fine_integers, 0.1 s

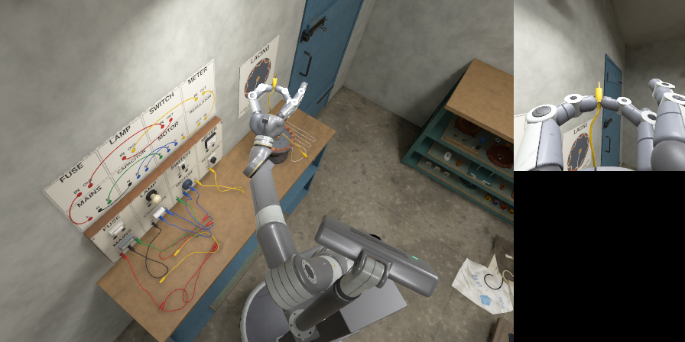R 594 21 1598, 76 -48 44, -54 -84 0, 5, tips 0 -16 159, 30 93 177, 0 12 162, -30 93 176. Base. Camera -119 443 2381, 47 -26 -85, -38 -92 7
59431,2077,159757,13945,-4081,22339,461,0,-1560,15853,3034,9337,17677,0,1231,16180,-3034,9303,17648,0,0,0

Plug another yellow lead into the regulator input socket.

59508,1889,160247,13955,-4093,22338,0,0,-607,15242,3034,9334,17716,0,-24,15393,-3034,9287,17605,0,0,2
